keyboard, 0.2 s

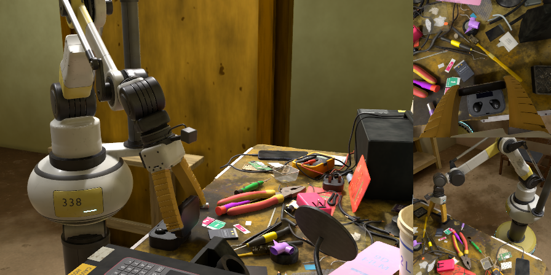R -43 470 987, 34 93 -14, -37 0 -93, 95. Camera 1366, 0 29 96, 100 1 0

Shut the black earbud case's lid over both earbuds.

> a5 r1 w2 k3 l8 x6
